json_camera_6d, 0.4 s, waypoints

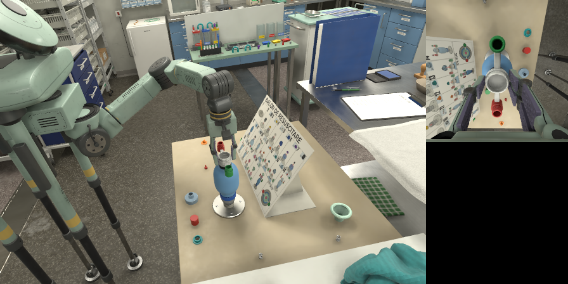R 37 44 865, 10 82 57, -98 17 -8, 46. Base. Camera 767, -10 -82 -57
{"arm": {"position": [0.037, 0.044, 0.865], "rotation": [0.165, 0.549, -0.819, -0.981, 0.173, -0.082], "gripper": 0.046}, "base": [0.000, 0.000, 0.000]}

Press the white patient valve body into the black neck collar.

{"arm": {"position": [0.039, 0.059, 0.875], "rotation": [0.165, 0.550, -0.819, -0.982, 0.171, -0.084], "gripper": 0.037}, "base": [0.000, 0.000, 0.000]}
